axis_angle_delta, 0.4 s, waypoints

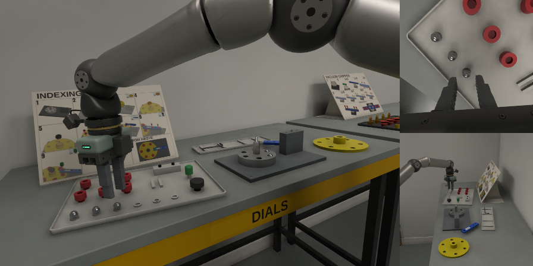R 567 -465 55, 0 0 -100, -66 -75 0, 29. Camera 587 10 260, -42 -88 -22, -89 44 -6

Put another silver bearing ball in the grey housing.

position: 0.0 -0.1 -3.4
